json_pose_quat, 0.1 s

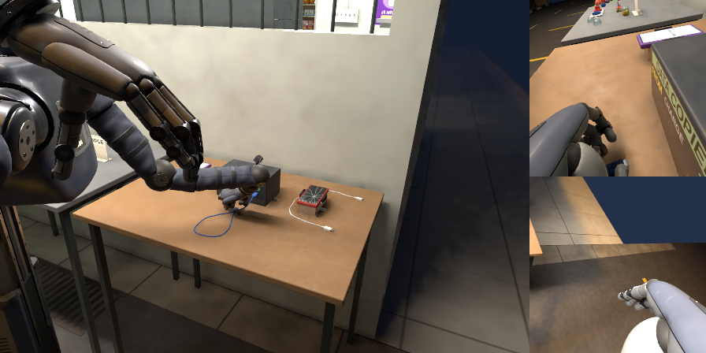R 306 -455 539, 0 0 -100, 100 0 0, 96, tips 15 -12 123, 21 106 124, 4 106 125, -13 107 122, -28 104 102. L 489 401 19, 13 40 -91, 95 -32 0, 17, tips 17 -24 107, 17 -70 108, 6 -44 74, -10 -40 66, -21 -39 59. Base. Camera 377 -797 675, 17 90 -41, 98 -17 2
{"right": {"position": [0.306, -0.455, 0.539], "rotation": [0.000, -0.707, -0.707, 0.000], "gripper": 0.096, "thumb": [0.015, -0.012, 0.123], "index": [0.021, 0.106, 0.124], "middle": [0.004, 0.106, 0.125], "ring": [-0.013, 0.107, 0.122], "little": [-0.028, 0.104, 0.102]}, "left": {"position": [0.489, 0.401, 0.019], "rotation": [0.126, -0.795, -0.567, -0.174], "gripper": 0.017, "thumb": [0.017, -0.024, 0.107], "index": [0.017, -0.070, 0.108], "middle": [0.006, -0.044, 0.074], "ring": [-0.010, -0.040, 0.066], "little": [-0.021, -0.039, 0.059]}, "base": [0.000, 0.000, 0.000]}

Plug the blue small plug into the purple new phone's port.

{"left": {"position": [0.489, 0.392, 0.005], "rotation": [0.125, -0.796, -0.567, -0.174], "gripper": 0.018, "middle": [0.006, -0.044, 0.073], "little": [-0.021, -0.040, 0.059]}}
